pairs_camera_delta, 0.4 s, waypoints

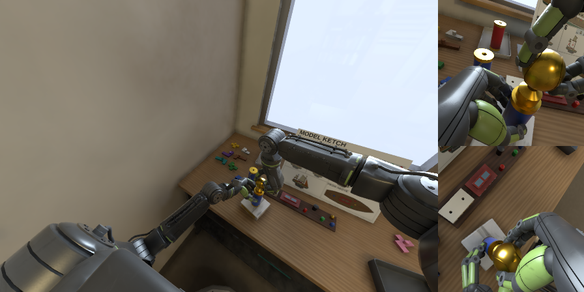R 171 151 593, -39 53 75, 76 65 -7, 36, tips 15 21 124, 24 72 125, 6 71 125, -10 42 56, -22 42 51. L 162 216 652, 77 60 23, -27 62 -74, 33, tips 16 -21 124, 22 -70 126, 4 -68 125, -12 -63 122, -27 -66 109. Base. Head 27 39. Camera 674, 0 -77 -64

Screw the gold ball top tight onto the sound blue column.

R: position x=+1 y=+0 z=+0 rotation rx=-0.1 ry=+2.4 rz=+2.0 grip=-15 thumb thumb_x=+4 thumb_y=+12 thumb_z=-2 index index_x=-2 index_y=-6 index_z=-1 middle middle_x=+0 middle_y=-6 middle_z=-2 ring ring_x=+0 ring_y=+0 ring_z=+0 little little_x=+0 little_y=+0 little_z=+1 | L: position x=+0 y=+3 z=+2 rotation rx=-0.1 ry=-0.1 rz=+0.2 grip=-15 thumb thumb_x=-1 thumb_y=-21 thumb_z=-5 index index_x=-2 index_y=+15 index_z=-4 middle middle_x=+0 middle_y=+5 middle_z=-2 ring ring_x=+0 ring_y=+0 ring_z=+0 little little_x=+0 little_y=+0 little_z=+0 | base forward=+0 left=+0 turn_left=+0.0 | head pan=-0.1 tilt=+0.0
